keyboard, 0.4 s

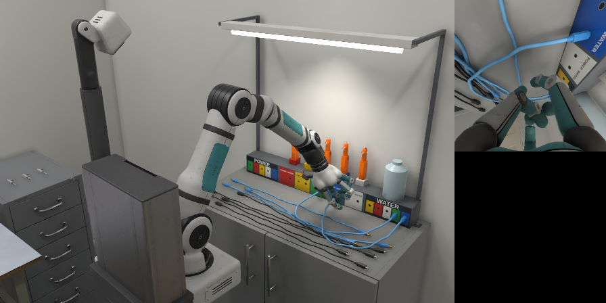R 368 804 1394, 47 87 -11, 85 -48 -20, 39, tips 0 28 100, 14 -4 146, 16 22 108, -16 22 108, -14 -4 146. Base. Camera 875, -1 39 92, 100 3 0

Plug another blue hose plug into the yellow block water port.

> d32 f7 s46 e25
